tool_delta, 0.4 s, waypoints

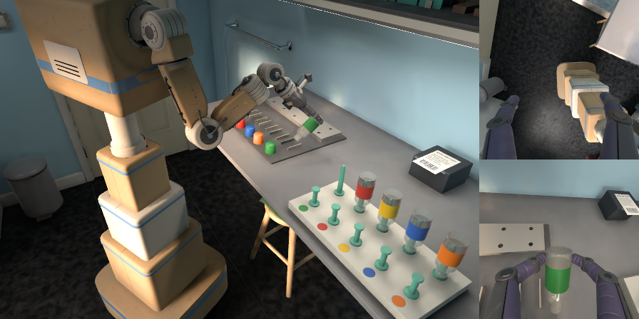R 236 540 1006, 67 74 11, 31 -14 -94, 35, tips 0 -27 146, 0 25 147. L -444 471 1387, 0 100 0, 80 0 -60, 126, tips 0 75 146, 0 -74 147. Base. Camera 671, -2 57 82, 100 4 0

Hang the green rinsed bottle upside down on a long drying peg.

R511580481487534507485t500511496i500482495 L500500500500500500500 B500500500
